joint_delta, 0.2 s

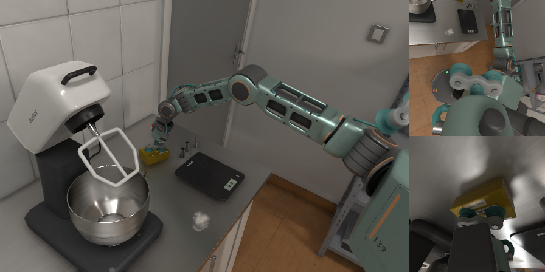R joints 109 45 -19 54 -25 -37 49, 553 -688 39, 29 4 -96, -94 -16 -29, 0. L joints 144 26 106 96 57 -57 146, 313 -25 615, -6 -68 -73, -89 -29 35, 40. Torso joints 770. Camera 645 247 785, -24 -78 -57, -97 21 12

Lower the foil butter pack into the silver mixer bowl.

R498507505507494519496500 L501498498496500499498500
